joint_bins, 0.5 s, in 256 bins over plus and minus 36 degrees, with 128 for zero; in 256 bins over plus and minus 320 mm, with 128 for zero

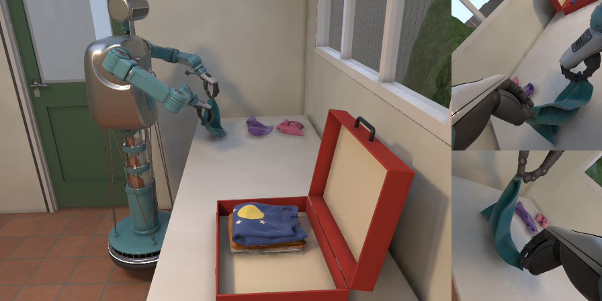R joints 59 12 -94 104 16 -75 75, 394 65 121, 5 3 -100, 91 42 6, 1, tips 17 43 122, 21 60 125, 4 58 125. L joints 57 65 -67 129 47 -61 43, 423 220 225, 0 0 -100, -92 40 0, 0, tips 16 -41 123, 21 -57 125, 5 -55 124. Torso joints 389. Base. Camera 546 -1886 749, -2 92 -38, 100 1 -5

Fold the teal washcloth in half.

159 160 157 167 182 107 107 0 128 128 128 128 128 128 128 128 128 149 97 133 129 135 90 143 0 128 128 128 128 128 128 128 128 128 128 128 128 128
